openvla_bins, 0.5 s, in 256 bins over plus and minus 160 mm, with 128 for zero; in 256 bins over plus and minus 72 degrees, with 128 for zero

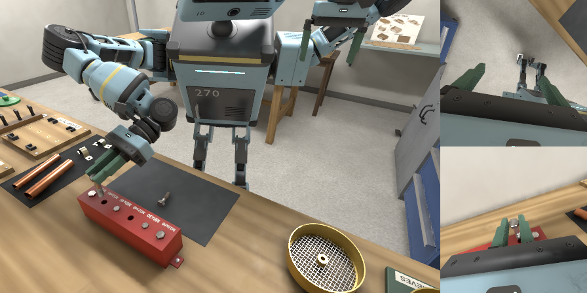R -272 62 509, -61 68 -40, -77 -39 51, 21. L 275 -232 600, -2 82 58, -100 -7 5, 110. Base. Camera 504, 2 -82 -58

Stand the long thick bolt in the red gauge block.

128 138 134 127 128 128 0 128 128 128 128 128 128 255 128 128 128
